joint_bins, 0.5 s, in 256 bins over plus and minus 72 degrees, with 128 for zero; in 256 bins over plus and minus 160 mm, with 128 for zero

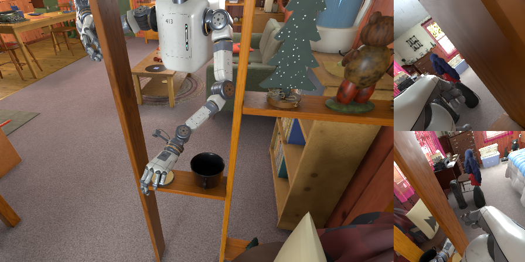R joints 61 60 -36 123 -93 59 -106, 423 -65 1081, -7 81 -58, 100 6 -3, 96, tips 15 -12 123, 21 106 124, 4 106 125, -13 107 122, -28 104 102. L joints 25 16 -34 60 -36 -15 68, 607 137 677, 52 -6 -85, -85 8 -52, 36, tips 15 -21 124, 24 -73 125, 6 -72 125, -10 -40 66, -21 -39 59. Torso joints 507. Camera 993 485 1270, -74 -33 -58, -40 92 -1

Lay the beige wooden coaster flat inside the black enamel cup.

128 128 128 128 128 128 128 255 128 128 128 128 128 128 128 128 128 128 128 128 128 128 128 123 126 132 130 123 129 129 96 128 128 128 128 128 128 128 128 128 128 128 128 128 128 128 128
